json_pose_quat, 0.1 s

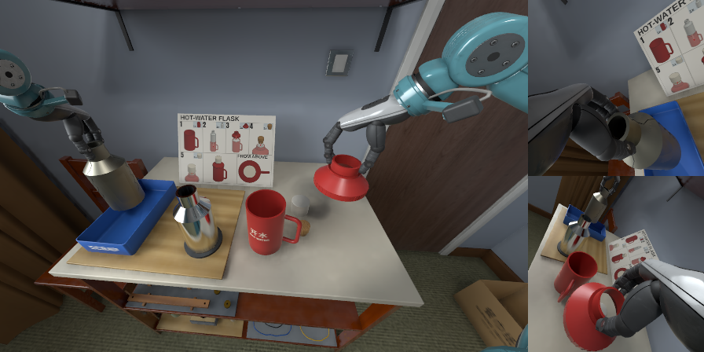R 413 -301 307, 0 0 -100, 84 54 0, 50, tips 16 14 125, 22 79 125, 4 78 126. L 715 253 286, 0 0 -100, -100 -4 0, 40, tips 16 -14 125, 21 -70 125, 4 -68 125. Base. Head -20 37. Camera 176 -29 511, 75 -27 -61, -34 -94 0
{"right": {"position": [0.413, -0.301, 0.307], "rotation": [0.000, -0.481, -0.877, 0.000], "gripper": 0.050, "thumb": [0.016, 0.014, 0.125], "index": [0.022, 0.079, 0.125], "middle": [0.004, 0.078, 0.126]}, "left": {"position": [0.715, 0.253, 0.286], "rotation": [0.000, -0.719, 0.695, 0.000], "gripper": 0.040, "thumb": [0.016, -0.014, 0.125], "index": [0.021, -0.070, 0.125], "middle": [0.004, -0.068, 0.125]}, "base": [0.000, 0.000, 0.000], "head": [-0.345, 0.654]}

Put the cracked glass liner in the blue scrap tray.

{"right": {"gripper": 0.035, "thumb": [0.018, 0.047, 0.117], "index": [0.021, 0.058, 0.121], "middle": [0.005, 0.066, 0.122]}, "left": {"position": [0.714, 0.253, 0.261], "gripper": 0.025, "thumb": [0.019, -0.048, 0.116], "index": [0.020, -0.048, 0.118], "middle": [0.004, -0.057, 0.121]}, "head": [-0.343, 0.654]}
